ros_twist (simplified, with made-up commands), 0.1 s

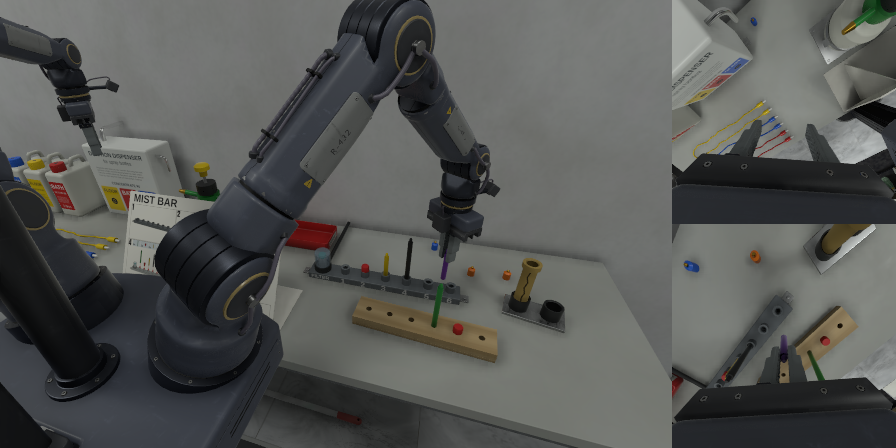R 446 -489 157, 0 0 -100, -71 -70 0, 11. L 439 442 337, 0 -1 -100, -64 -77 1, 63. Base. Camera -203 -443 613, 81 27 -52, 30 -95 -3

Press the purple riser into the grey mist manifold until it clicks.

right_twist: {linear: {x: 0.083, y: -0.061, z: -0.076}, angular: {x: 0.02, y: -0.02, z: -0.15}}
right_gripper: {position: 0.000}
left_twist: {linear: {x: 0.000, y: 0.000, z: 0.000}, angular: {x: 0.00, y: 0.00, z: 0.00}}
left_gripper: {position: 0.063}
cmd_vel: {linear: {x: 0.000, y: 0.000}, angular: {z: 0.00}}
